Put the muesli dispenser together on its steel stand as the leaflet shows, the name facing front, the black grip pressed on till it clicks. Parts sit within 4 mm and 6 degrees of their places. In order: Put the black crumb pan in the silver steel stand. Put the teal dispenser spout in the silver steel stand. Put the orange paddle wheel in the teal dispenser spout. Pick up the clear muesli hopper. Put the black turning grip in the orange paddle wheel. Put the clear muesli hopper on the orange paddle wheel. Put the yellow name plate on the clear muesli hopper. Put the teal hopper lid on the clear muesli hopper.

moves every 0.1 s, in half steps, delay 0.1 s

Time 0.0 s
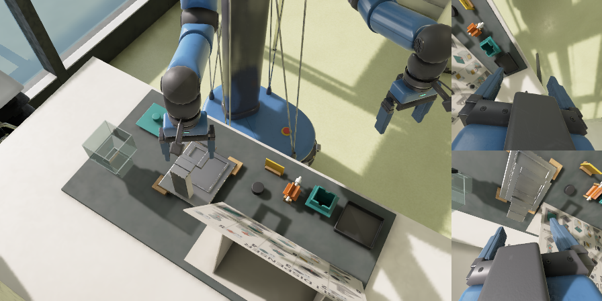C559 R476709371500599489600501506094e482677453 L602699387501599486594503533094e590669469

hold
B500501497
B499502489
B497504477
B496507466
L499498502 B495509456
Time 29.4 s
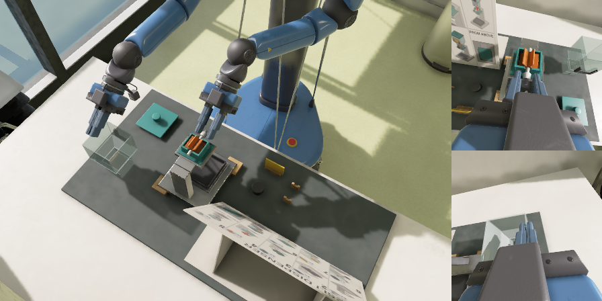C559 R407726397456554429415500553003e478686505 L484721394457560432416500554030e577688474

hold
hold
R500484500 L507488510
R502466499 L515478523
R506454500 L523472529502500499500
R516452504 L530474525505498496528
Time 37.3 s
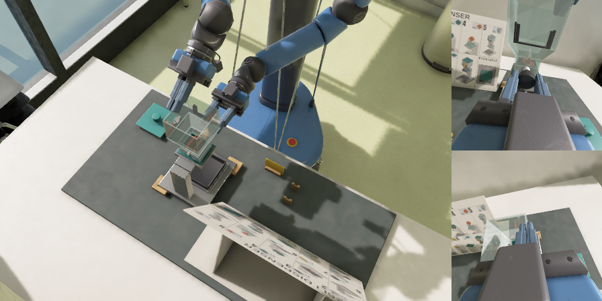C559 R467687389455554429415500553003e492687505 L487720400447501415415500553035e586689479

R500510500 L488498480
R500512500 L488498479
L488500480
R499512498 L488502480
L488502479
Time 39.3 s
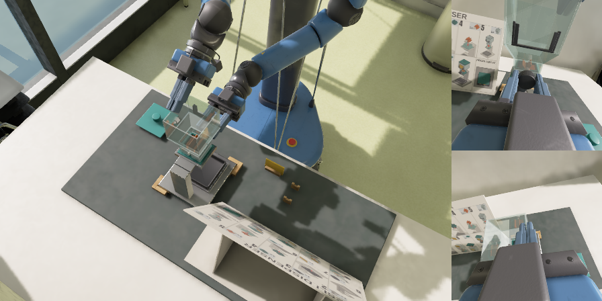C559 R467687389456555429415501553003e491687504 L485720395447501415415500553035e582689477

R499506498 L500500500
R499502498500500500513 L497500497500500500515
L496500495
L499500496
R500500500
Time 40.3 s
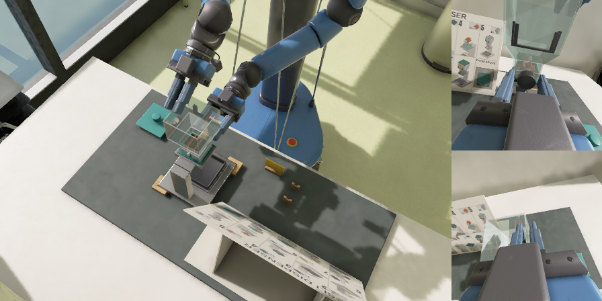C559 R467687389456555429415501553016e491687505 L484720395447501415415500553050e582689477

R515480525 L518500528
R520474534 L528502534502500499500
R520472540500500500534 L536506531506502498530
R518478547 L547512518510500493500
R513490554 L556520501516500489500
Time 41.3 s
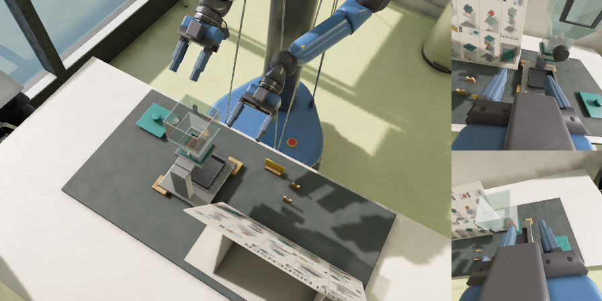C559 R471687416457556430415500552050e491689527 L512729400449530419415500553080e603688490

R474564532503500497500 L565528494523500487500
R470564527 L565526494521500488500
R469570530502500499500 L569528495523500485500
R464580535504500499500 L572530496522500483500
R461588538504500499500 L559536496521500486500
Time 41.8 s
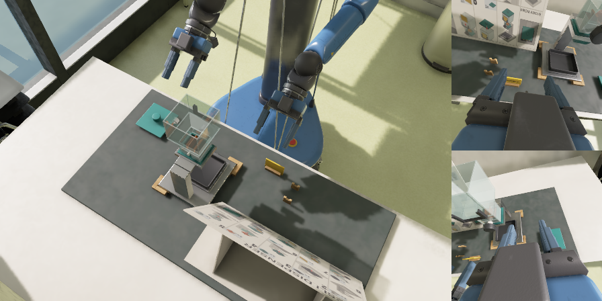C559 R463706425457559431415500553050e491687542 L531737398455553428415500553080e606685500

R461588538504500499500 L538546487516500491500
R460588536503500497500 L518548482509500495500
R460588534503500497500 L501540483503500497500
R464584533 L495526489
R469574530502500499500
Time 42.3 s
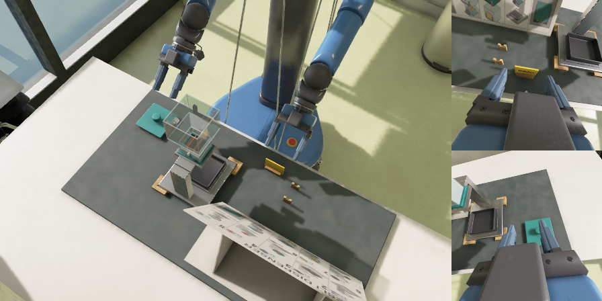C559 R452731435459562433415500553050e498685551 L537748395459563434415500553080e600686500

R472566518
R476562505502500499500
R481554493 L500500500
R488542487
R493526490
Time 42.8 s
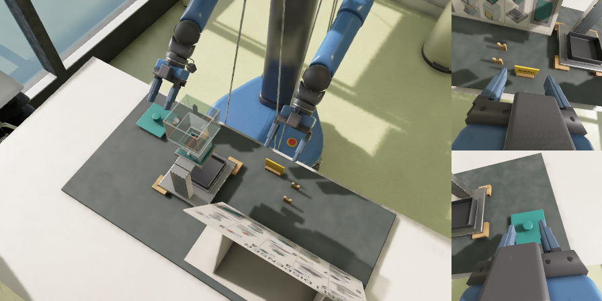C559 R446748437459563434415500552050e500686547 L537748395459563434415500553080e600687499

hold
hold
hold
hold
L495512491
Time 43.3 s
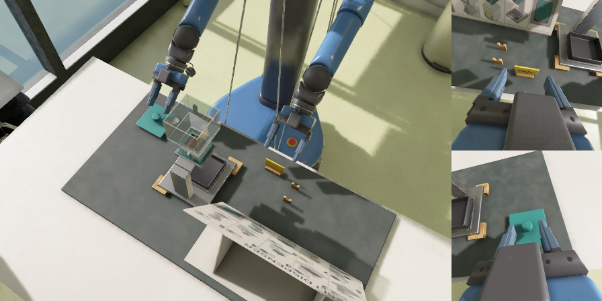C559 R445750436459563434415500552050e499687544 L537748395459563434415500553080e600687499

L489526482
L488528480
L489524482
L493514490
hold
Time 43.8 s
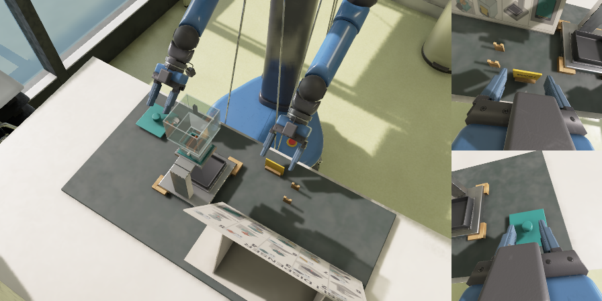C559 R445750436459563434415500552050e499687544 L535754390459563434415500553080e597688494

hold
L502498499500500500460
L500500500500500500460
L500500500500500500460
hold
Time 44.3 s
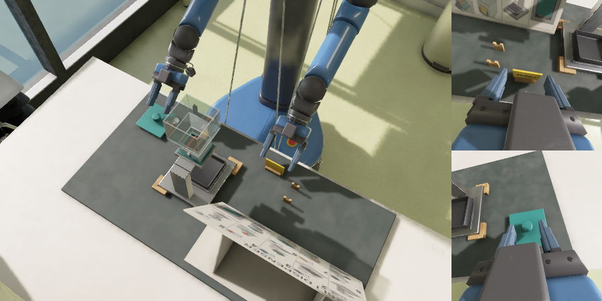C559 R445750436459563434415500552050e499687544 L535755391459563434415500553076e597688493

L500500500500500500460
L500500500500500500490
L500500500500500500490
L500500500500500500490
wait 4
L500482500
L500464500
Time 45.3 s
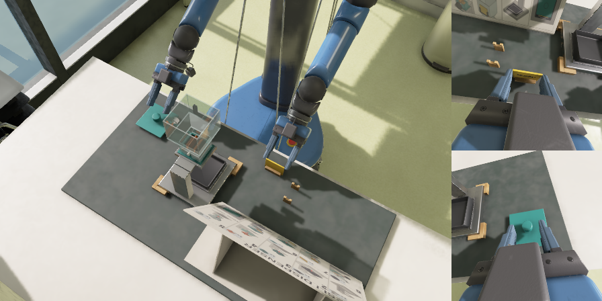C559 R445750436459563434415500552050e499687544 L535754390459563434415500553059e597688493

L496454501
L490454503
L477452507
L465448508
L451436510
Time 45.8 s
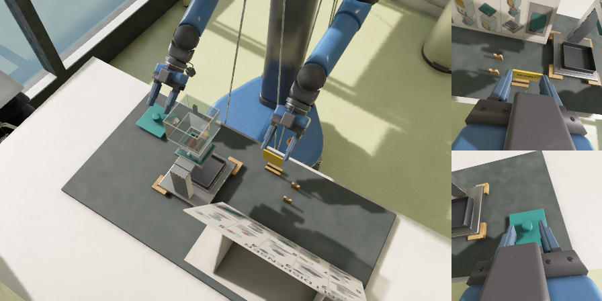C559 R445750436459563434415500552050e499687544 L531741392459563434415500553059e599687495

L441422513
L437416514
L435416514
L433416515
L435416514
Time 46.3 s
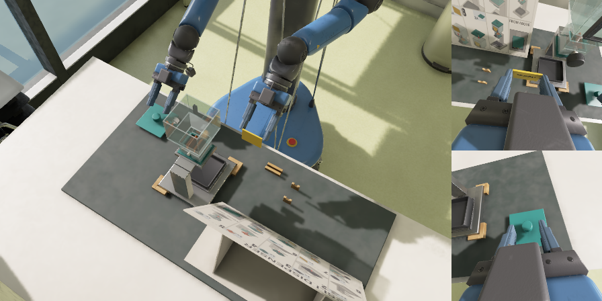C559 R445750436459563434415500552050e499687544 L515720395459563434415500553059e598688489

L435416514
L436416516
L436416516
L437420514
L442430508
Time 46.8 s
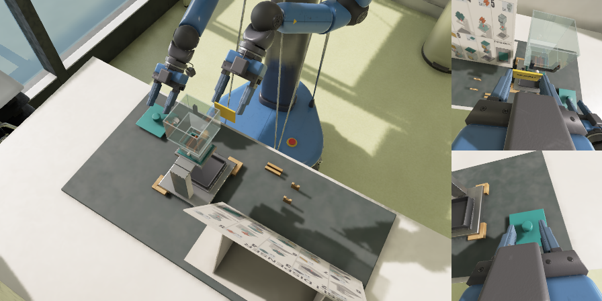C559 R445750436459563434415500552050e499687544 L497696400459563434415500553059e586689479

L451446502
L461472488
L473494479
L487502483
hold
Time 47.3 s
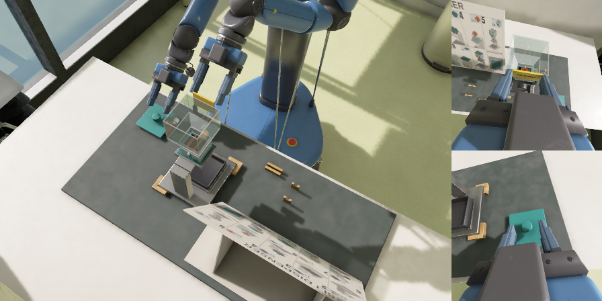C559 R445750436459563434415500552050e499687544 L486687397459563434415500553059e572687471

hold
hold
R495512491 L501506502496500501500
R491526482 L502512501495502504500
R488528479500502500500 L502516499
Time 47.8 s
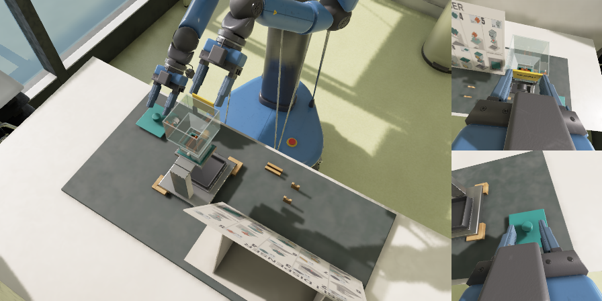C559 R444752435459563434415500552050e499687543 L486688397458561433415501553059e573687472

R490524480500502500460 L502520499
R495514489502500499460 L500522500
R499504496502500499460 L500524500
R501500502500500500500 L501522502
R501500502500500500460 L501518502
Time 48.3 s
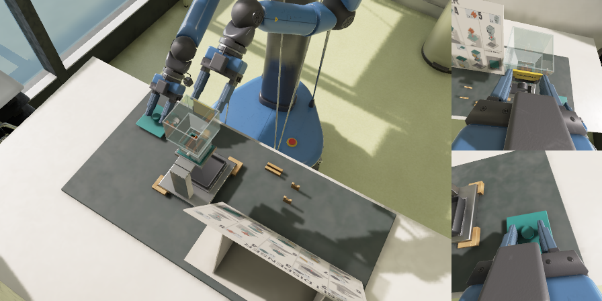C559 R443756431459563434415500553037e496688537 L486694397457561433416500554059e576688473

R501500502500500500470 L500508500
hold
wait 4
L500500500500500500513
hold
hold
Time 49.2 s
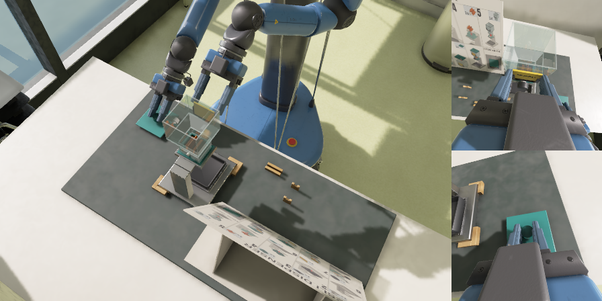C559 R443756432459563434415500553025e496688538 L486696397457561433416500554059e577688474

hold
hold
hold
R500490500 L504494507
R500474500 L511482518
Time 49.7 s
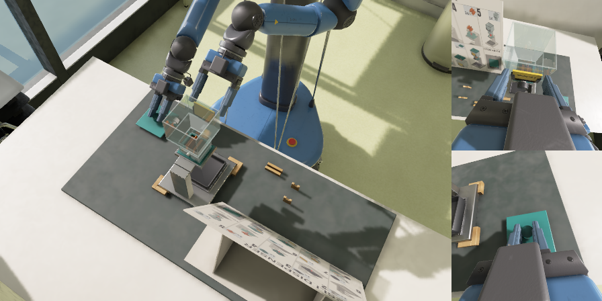C559 R443756432459563434415500553025e496688538 L486696397457561433416500554072e577688474

R501460498 L519474524
R503454497 L526470526
R506446492 L536476517
R510438485 L547488497
R517426479 L563496480
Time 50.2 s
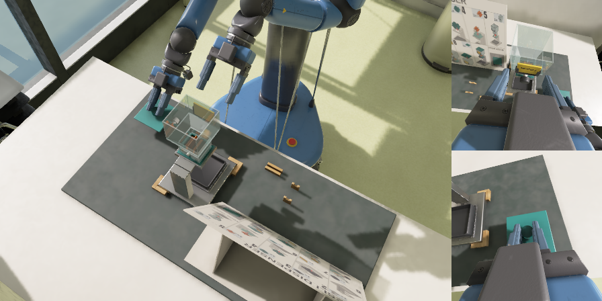C559 R443746431459563434415500553025e497688540 L492690402457561433416500554072e581689476

R520412474 L579498469
R521402471 L590500466
R521398471 L596500464
R519398472 L595498467
R519398472 L589500469
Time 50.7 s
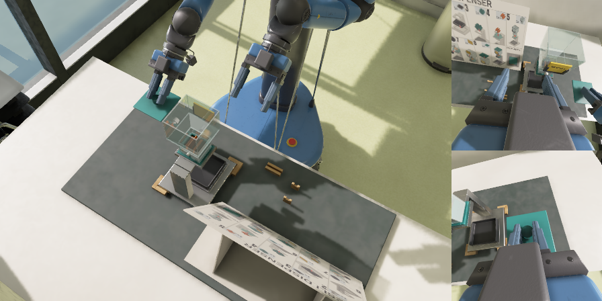C559 R449721424459563435415500553025e495688539 L514690394457561433416500554072e592689483

R521400471 L571500473
R521402471 L550500479
R519402472 L530500487
R521400471
R522402469 L502500499
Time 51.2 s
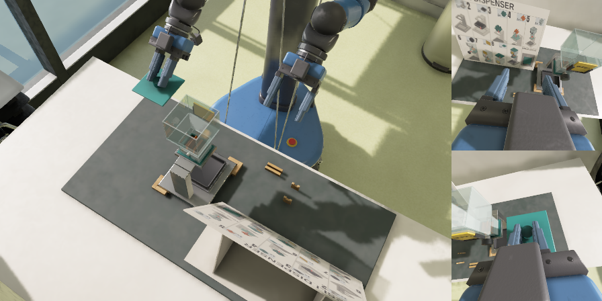C559 R454694416459563434415500553025e491689527 L531689388457560433416500554072e594689489

R525404464
R534418453
R548438436
R556468426
R559502421
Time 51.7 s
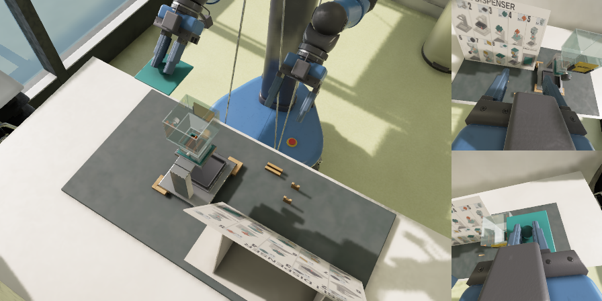C559 R463670404459563435415500553025e490686502 L531689388457561433416500554072e594689489

R556522426
R548528436
R532528451
R514530469
R504524484
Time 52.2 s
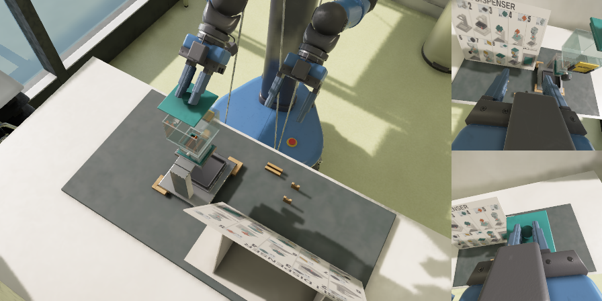C559 R477675385458563435415500553025e495682490 L532690388457561433416500554072e594689489

R501512496
hold
hold
R500498500
hold
hold
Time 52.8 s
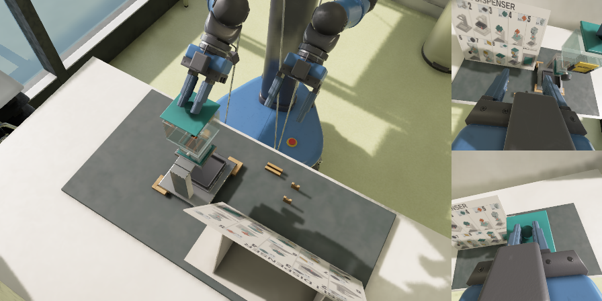C559 R477678383459563434415500553025e495682490 L532690388457561433416500554072e594689489

R500498500
hold
R500498500
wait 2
R501510502500502500500
R501518502
R501518502
R500516500502500499515
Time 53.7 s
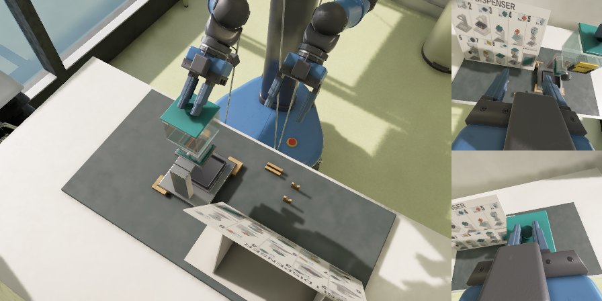C559 R477680383458563435416500554025e495682490 L532690388457561433416500554072e594689489

R500510500
hold
hold
hold
hold
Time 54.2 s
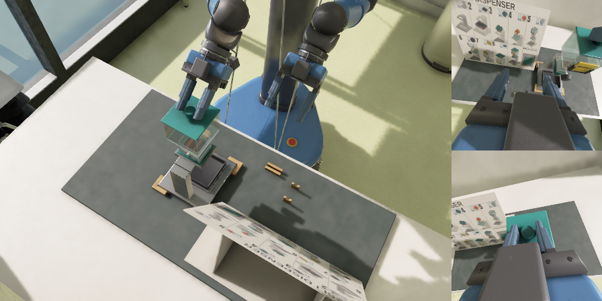C559 R477682383458564435416500554040e495682491 L532690388457561433416500554072e594689489

hold
hold
hold
R507488510
R515476523
R518468532
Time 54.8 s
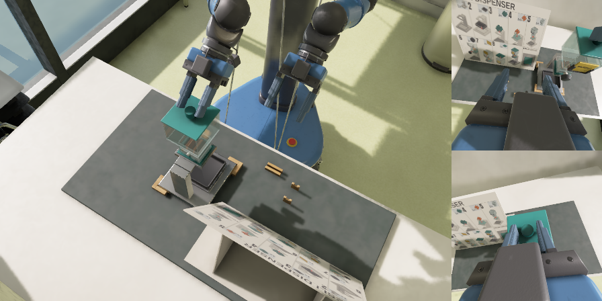C559 R478680384458564435416500554040e495682491 L532690388457561433416500554072e594689489

R515466539
R511470545
R506474550
R503474563
R502470572
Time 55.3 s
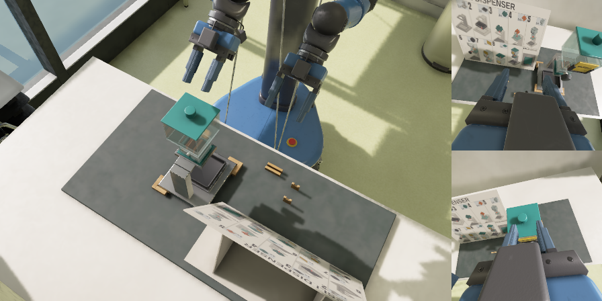C559 R482672397458564435416500554040e496684496 L532690388457561433416500554072e594689489

R501474562
R499484542
R500492521
R501498504500500500500
hold
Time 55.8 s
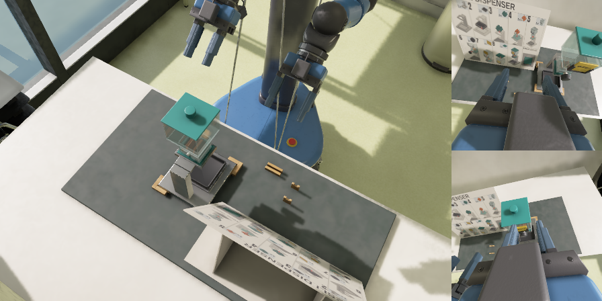C559 R482667409459564435416500554040e495686503 L532689388457560433416500554072e594689489

hold
hold
hold
hold
hold
hold
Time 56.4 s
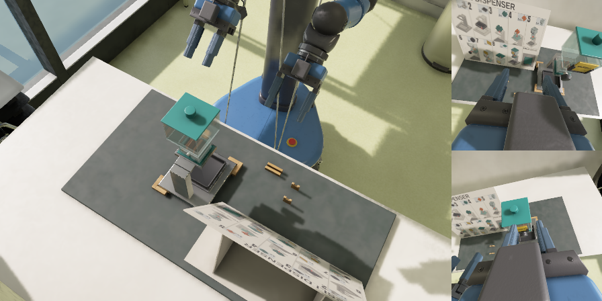C559 R482667409459564435416500554040e495686503 L532689388457561433416500554072e594689489

hold
hold
hold
hold
hold
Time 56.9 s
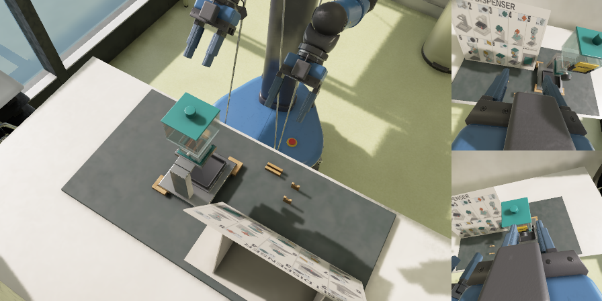C559 R482667409459564435416500554040e495686503 L532690388457561433416500554072e594689489

hold
hold
hold
hold
hold
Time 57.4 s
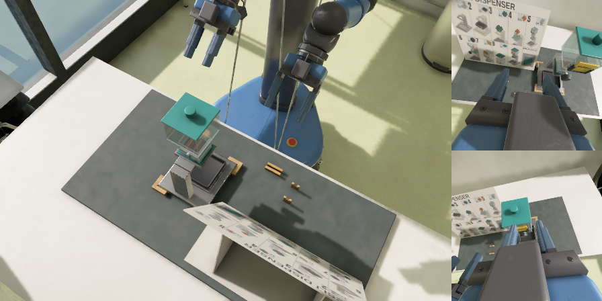C559 R482667409459564435416500554040e495686503 L532690388457561433416500554072e594689489

done
